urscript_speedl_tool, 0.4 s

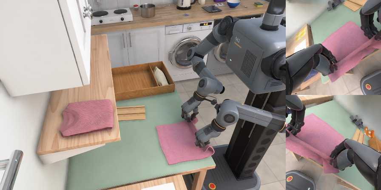R 230 830 770, 17 99 0, -97 17 -18, 0, tips 17 41 122, 25 59 124, 6 57 123, -14 43 56. L 264 830 609, 16 98 7, 97 -18 19, 2, tips 17 -38 123, 24 -57 124, 6 -56 123, -14 -43 56. Base. Camera 1699, -3 64 77, 100 5 0

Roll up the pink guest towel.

speedl(in_tool([-0.004, 0.009, -0.061, -0.02, 0.00, 0.00]), a=5) # right
rq_move(255) # right
set_thumb([0.000, 0.000, 0.000]) # right
set_index([0.000, 0.000, 0.000]) # right
set_middle([0.000, 0.000, 0.000]) # right
set_ring([0.000, 0.000, 0.000]) # right
speedl(in_tool([0.010, -0.012, -0.062, 0.02, -0.02, 0.02]), a=5) # left
rq_move(255) # left
set_thumb([0.000, 0.000, 0.000]) # left
set_index([0.000, 0.000, 0.000]) # left
set_middle([0.000, 0.000, 0.000]) # left
set_ring([0.000, 0.000, 0.000]) # left
set_base([0.000, 0.000, 0.000])
